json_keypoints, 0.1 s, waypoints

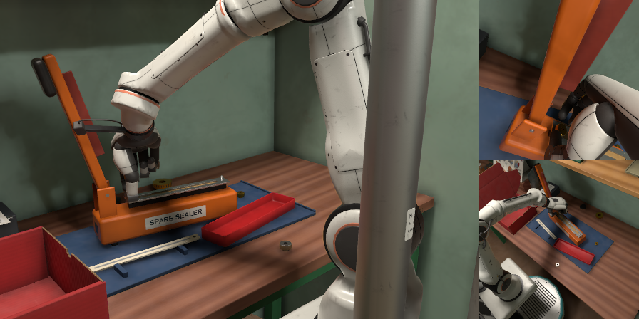R 644 108 101, 3 -1 -100, 94 -33 3, 14, tips 26 41 155, 25 90 156, 9 62 105, -14 57 94, -31 56 85. Camera -309 541 507, 75 -59 -30, -62 -78 -1
{"arm": {"points": [640.0, 109.7, 220.5, 627.8, 113.6, 100.0, 659.8, 102.3, 101.2], "thumb": [25.7, 40.6, 155.4], "index": [24.7, 89.8, 156.3], "middle": [9.3, 61.7, 104.9], "ring": [-13.9, 57.2, 93.7], "little": [-30.6, 55.6, 84.7]}}

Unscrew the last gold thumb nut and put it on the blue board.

{"arm": {"points": [637.2, 92.8, 220.7, 626.4, 96.0, 100.2, 656.4, 85.8, 101.4], "thumb": [24.1, 43.7, 154.4], "index": [24.0, 89.6, 156.3], "middle": [9.2, 61.8, 104.7], "ring": [-13.9, 57.2, 93.9], "little": [-30.3, 55.6, 84.6]}}
